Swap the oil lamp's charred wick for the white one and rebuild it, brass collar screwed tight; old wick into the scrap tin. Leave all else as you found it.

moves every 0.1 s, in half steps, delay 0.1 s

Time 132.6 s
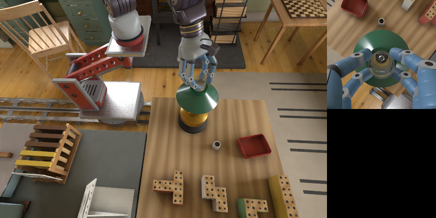C558 R520604342521593469418500443026t518478647i518520647m482522647r482478647e460499429

Rt500512495i500482492m500480492r500521492
Rt500511496i500483493m500482493
Ri500484494
Rm500483494
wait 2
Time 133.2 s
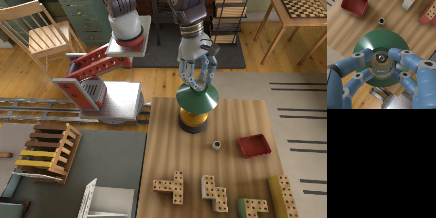C558 R520604342521593470418500443022t519480645i518518646m482519646r482480646e460500428

R500484500
R500470500498500499500
R500472500i500483493m500482493r500521492
hold
Rt499513495i500480492m500479492r500523490
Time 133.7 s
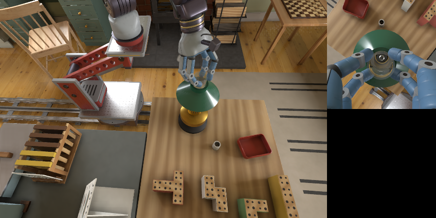C558 R520600342521593469418500443022t519480645i518518646m482519646r482480646e459499430

R500498500t499514495i500478491m500477491r500526489
Rt499515494i500477490m500476490r500527488
R500488500502500501500
R501470498507500504500
R501452498508500506500
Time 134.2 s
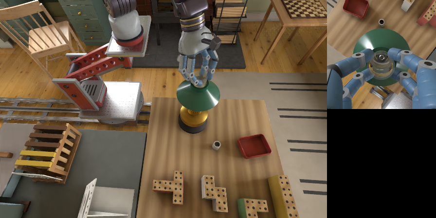C558 R520599342520593471418500443021t519481645i518518645m482519646r482480646e459499430

R501442498
R495442494502502501500
R481448482500504500500
R461472464500510500500
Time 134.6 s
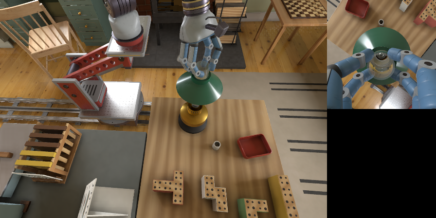C558 R519588341518595473417500444020t519481645i518517645m482519646r482480646e458498431

R441502445500516500500
R428530432500518500500
R423540428500518500500
R428546432500518500500
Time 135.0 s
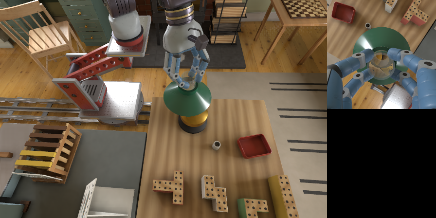C558 R507589329516595472412501453020t519481645i518517645m482519646r482480646e456499427

R432558437499518502500
R442572446499516502500
R453586459499512502500
R469596471500508500500
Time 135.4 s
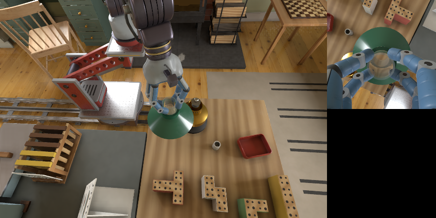C558 R494602317512595471407500463020t519481645i518517645m482519646r482480646e455503417

R482600483
R490590493500502500500
R497568498
R499540502
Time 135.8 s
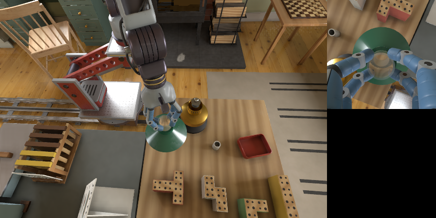C558 R490621313511595470406500466020t519481645i518517645m482519646r482480646e457509407

R502516501
hold
R500500500
hold
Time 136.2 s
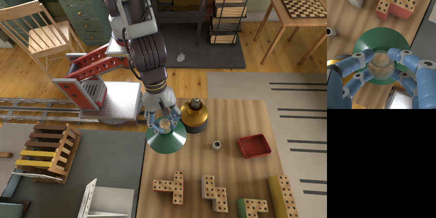C558 R491625314511595470406500466020t519481645i518517645m482519646r482480646e458511404

R500502500
R499512497
R499526494503500499500
R501532496
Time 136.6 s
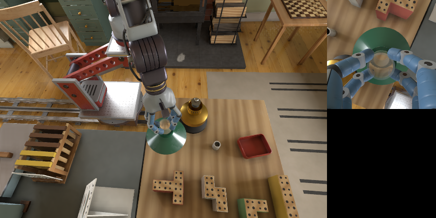C558 R490627313511595470406500466020t519481645i518517645m482519646r482480646e458511404

R501528498
R500524500
R500520500
R500510500
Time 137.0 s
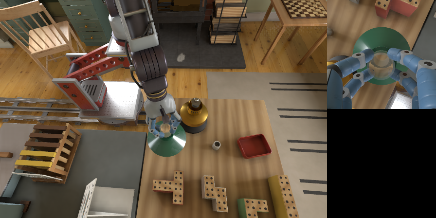C558 R491633313511595471406501466020t519481645i518517645m482519646r482480646e459514400

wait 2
R500500500t500511496i500483493m500482493r500521491
Rt500504499i500494498m500494498r500507498
Rt500499500i500500501m500501500r500499500
Ri500501500
Rt500499500r500499500
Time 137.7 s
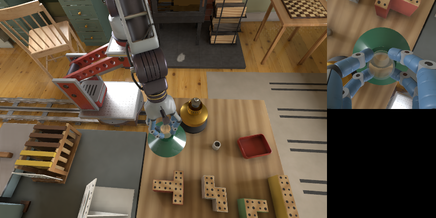C558 R491634313511595471406501466023t519480646i518519646m482520646r482479646e459515399

Ri500501500m500501500
Rt500498500i500503500m500503500r500498500
Rt499492500i500509500m500508500r500493500
Rt499486500i500514500m500513500r500488499
Rr500488499
Rt500494500r500493500
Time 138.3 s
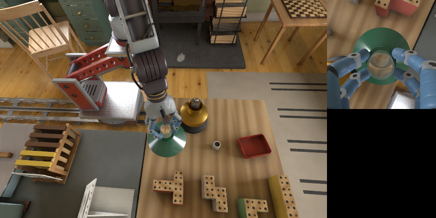C558 R491634313511595471406501466039t518471646i518527646m482528646r482472646e459515399

Rt500499501i500503501
Rr500500501
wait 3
R500476500
R502450501t500502500i500498500m500499501r500502500
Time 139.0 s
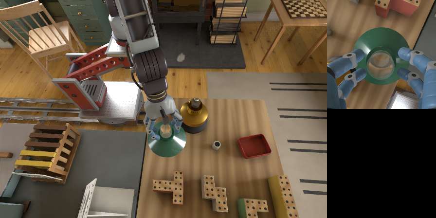C558 R491634313511595471406501466053t518466647i518534647m482535646r482465647e459515399

R514432512500498500500t500505500i500494500m500495501r500505500
R531438526498492499500t500505500m500492501r500505500
R555454544496486499500t500505500i500494500m500495500r500505500
R570474557492484497500t500506500i500494500m500494500r500506500
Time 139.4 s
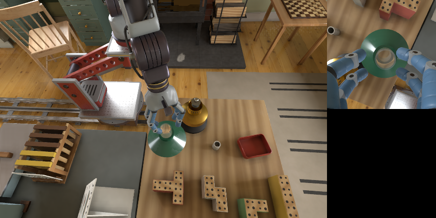C558 R493622315512595471407501464045t518470647i518530647m482531647r482469647e458510406

R583486566492482497500t500501499i500498499m500498499r500502499
R582486568493480496500t500506499i500491498m500490498r500509498
R580486564493480496500t500502500i500499500m500498500r500502500
R572488558493482496500t500504499i500494499m500495499r500505499
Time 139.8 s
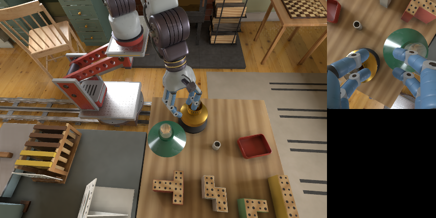C558 R509618328517593468412500453035t518474646i518525646m482525646r482474646e462505416

R558490547495486497500t500499501i500502501m500502501r500499501
R540494534497490498500
R522496517
hold
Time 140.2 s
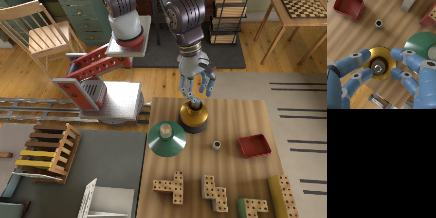C558 R521616338523591466417500444031t518476647i518523646m482523647r482476646e464503422

hold
hold
R500518500
R502536501
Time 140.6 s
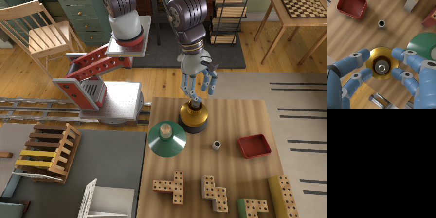C558 R522616338523591466418500443033t518475647i518524647m482524647r482476647e464503422

R502546501
R500542500t500503500i500498500m500498500r500502500
R500534500t500506500i500495500m500495500r500505500
R500526500t500506500i500495500m500495500r500505500
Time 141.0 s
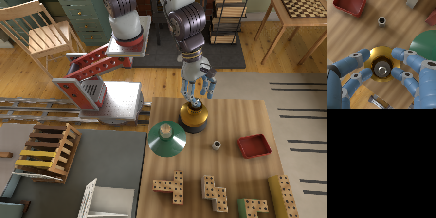C558 R522623339523591466418500443032t518476647i518524647m482524647r482476647e467505419

R500514500t500506500i500495500m500494500r500505500
R500506500t500506500i500495500m500494500r500505500
Rt500506500i500495500m500494500r500505500
Rt500506500i500495500m500494500r500505500
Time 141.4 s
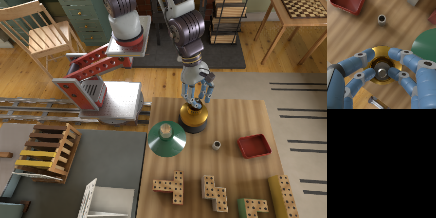C558 R522627338523591466418500443018t518484647i518518647m482517647r482482647e468507417

Rt500506500i500494500m500494500r500505500
Rt500506500i500495500m500499500r500501500
Rt500506500i500494500
Ri500494500
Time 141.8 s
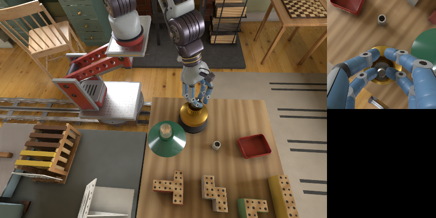C558 R522627339523591466418500443004t518491647i518512647m482514648r482485647e468506417

Ri500494500m500499499
Rt500503498i500497498m500494498r500505498
Rt500507496i500491495m500488495r500511496
Rt500505498i500496497m500492498r500507498
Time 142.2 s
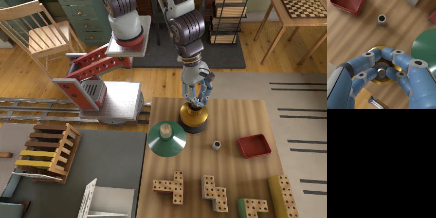C558 R522627339523591466418500443000t518494647i518508647m482514647r482485647e468507417

Rm500493498
hold
hold
R500478500t500502498
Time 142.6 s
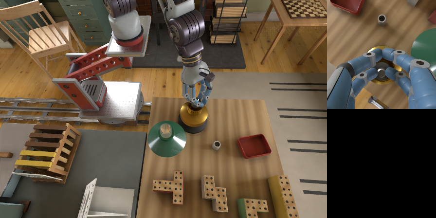C558 R522627339523591466418500443000t518496647i518508647m482514647r482486647e468507417

R501458498
R511448495i500496498
R523464491502498501500
R546504483500494500500
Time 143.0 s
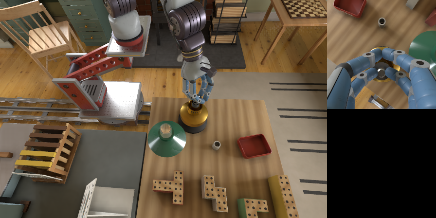C558 R523620338523591466418500443000t518495646i518508646m482513647r482485647e466505420

R567548473500492500500
R582576469500492500500
R585576468500492500500
R582578469500492500500
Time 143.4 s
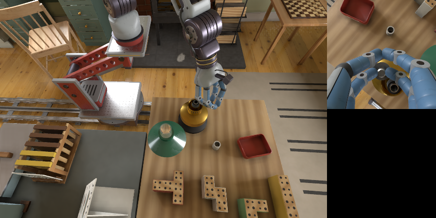C558 R535627334524592468420500440000t518495646i518508646m482513647r482485647e475511413

R578582471498492499500
R565588476498494499500
R547592484498496499500
R524582490
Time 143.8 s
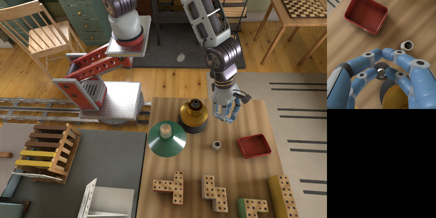C558 R551643328526592469423500436000t518495646i518508646m482513647r482485647e488525402

R509560497501498498500
R503530499
R500512500
R497502501498500499500
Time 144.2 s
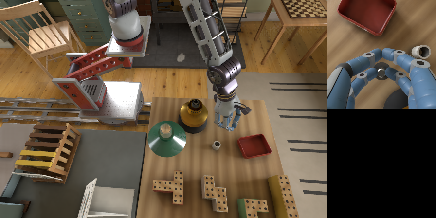C558 R554656327526592470424500435000t518495646i518508646m482513647r482485647e493534397

hold
R500498500
hold
R500506500
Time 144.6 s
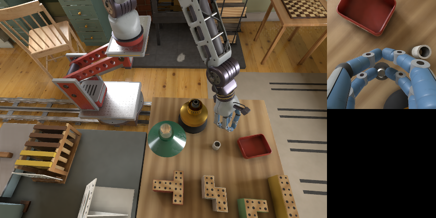C558 R554656327527591469424500435000t518495646i518508646m482513647r482485647e493534397

R500522500
R500532500
R500530500t500502499
R500520500i500497499
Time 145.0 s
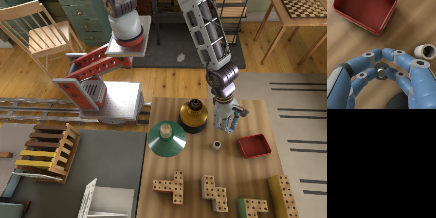C558 R554661327527591469424500435000t518495646i518508646m482513647r482485647e494536396

hold
hold
hold
hold
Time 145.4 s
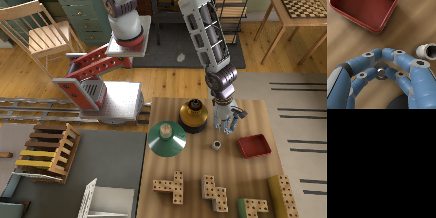C558 R554662327527591469424500435000t518495646i518508646m482513647r482486647e494537395

Rt500497500i500501499m500497498r500503498
Rt500488500i500510500m500505499r500496499
Rt500481501i500516501m500510500r500491500
Rt500483500i500516501m500511500r500490500
Rm500508500
Rt500497500i500504500m500503500r500497500
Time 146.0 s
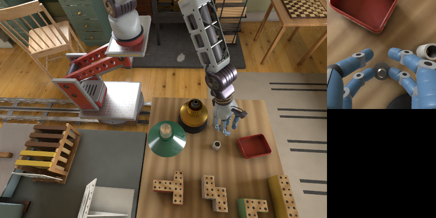C558 R554662327527591469424500435027t518478647i518521647m482521647r482479647e494537395

Rm500501500
Rt500501500
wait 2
R500476500t500498500i500502500m500503500r500497500
R500450500
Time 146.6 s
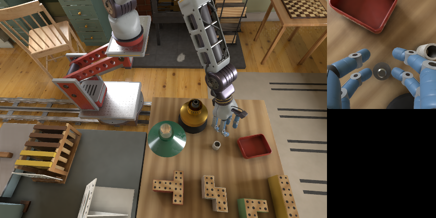C558 R554662327527591469424500435034t518475646i518525647m482525647r482476647e494537395

R500420500
R500408500m500501500r500499500
R492398502
R481400506500502500500
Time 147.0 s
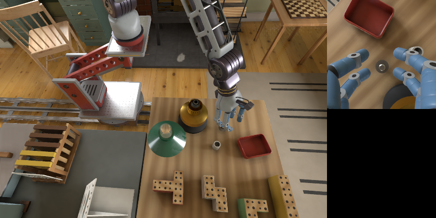C558 R554646327527591469424500435038t518473646i518527647m482527647r482473647e490530400

R458412515500506500500
R435430524500508500500
R417450530500508500500
R410460536498508499500
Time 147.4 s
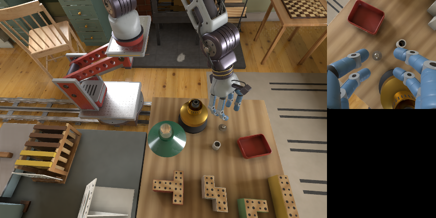C558 R544630330526591468422500438038t518473646i518527647m482527647r482473647e481518408

R410468536498508499500
R417472533498508499500
R434480525500508500500
R454484517
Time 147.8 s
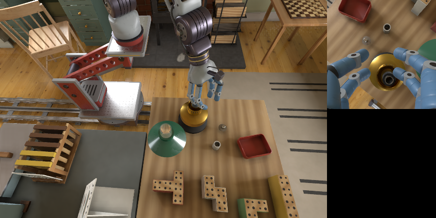C558 R526623337526590465419501442038t518473646i518527647m482527647r482473647e470507417

R477492509
R491496503
hold
hold
hold
